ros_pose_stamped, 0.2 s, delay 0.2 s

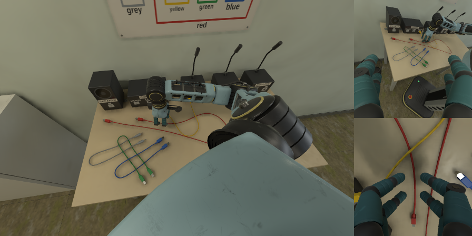R 400 -252 40, 5 -7 -100, -59 81 -9, 24, tips 19 -20 131, 19 20 131, -19 20 131, -19 -20 131. L 325 295 362, 31 -81 -49, -81 -49 31, 112, tips 19 66 131, 19 -66 131, -19 -66 131, -19 66 131. Base. Head -45 56. Camera 101 -50 579, 39 -40 -83, -71 -71 0
right_pose: {position: {x: 0.3998, y: -0.2519, z: 0.0399}, orientation: {x: -0.309, y: 0.950, z: -0.042, w: 0.013}}
right_gripper: {position: 0.0237}
right_thumb: {thumb_x: 0.0188, thumb_y: -0.0203, thumb_z: 0.1309}
right_index: {index_x: 0.0186, index_y: 0.0196, index_z: 0.1310}
right_middle: {middle_x: -0.0186, middle_y: 0.0202, middle_z: 0.1308}
right_ring: {ring_x: -0.0186, ring_y: -0.0198, ring_z: 0.1308}
left_pose: {position: {x: 0.3252, y: 0.2953, z: 0.3615}, orientation: {x: 0.788, y: -0.356, z: 0.357, w: 0.355}}
left_gripper: {position: 0.1117}
left_thumb: {thumb_x: 0.0186, thumb_y: 0.0661, thumb_z: 0.1310}
left_index: {index_x: 0.0186, index_y: -0.0662, index_z: 0.1310}
left_middle: {middle_x: -0.0186, middle_y: -0.0662, middle_z: 0.1310}
left_ring: {ring_x: -0.0186, ring_y: 0.0662, ring_z: 0.1310}
base: {forward: 0.0000, left: 0.0000, turn_left: 0.000}
head: {pan: -0.786, tilt: 0.978}

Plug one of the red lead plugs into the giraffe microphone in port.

right_pose: {position: {x: 0.4558, y: -0.2002, z: 0.0505}, orientation: {x: -0.305, y: 0.940, z: -0.147, w: 0.049}}
right_gripper: {position: 0.0234}
right_index: {index_x: 0.0186, index_y: 0.0198, index_z: 0.1310}
right_middle: {middle_x: -0.0186, middle_y: 0.0203, middle_z: 0.1308}
right_ring: {ring_x: -0.0186, ring_y: -0.0199, ring_z: 0.1307}
left_pose: {position: {x: 0.3258, y: 0.2960, z: 0.3612}, orientation: {x: 0.787, y: -0.356, z: 0.357, w: 0.355}}
